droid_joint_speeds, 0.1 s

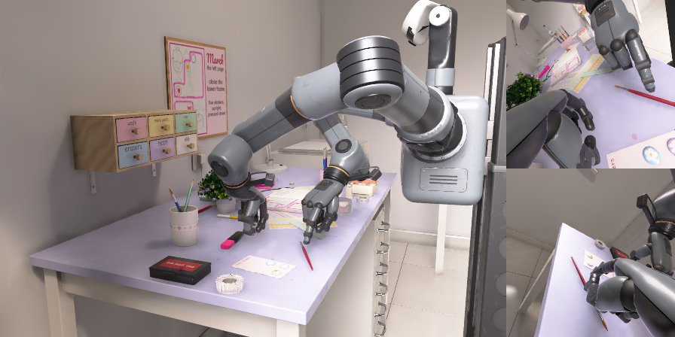R joints 99 31 -106 134 27 -52 96, 310 165 38, 5 7 -100, 53 84 9, 0, tips 35 77 95, 30 110 121, 6 40 65, -13 38 59. L joints 103 92 -113 119 139 -50 -72, 458 236 51, 1 1 -100, 3 100 1, 0, tips 17 -35 108, 25 -58 109, 6 -44 75, -13 -40 67. Torso joints 495. Base. Camera 156 1147 376, 31 -94 -17, -95 -31 -2

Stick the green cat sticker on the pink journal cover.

[0.17, 0.30, -0.21, -0.38, 0.06, 1.09, -0.62, 1.00, 0.000, 0.000, 0.000, 0.000, 0.000, 0.000, 0.000, 0.000, 0.000, 0.000, 0.000, 0.000, -0.05, 0.62, -0.12, 0.13, -0.05, -0.32, -0.38, 1.00, 0.000, 0.000, 0.000, 0.000, 0.000, 0.000, 0.000, 0.000, 0.000, 0.000, 0.000, 0.000, 0.001, 0.000, 0.000, 0.00]
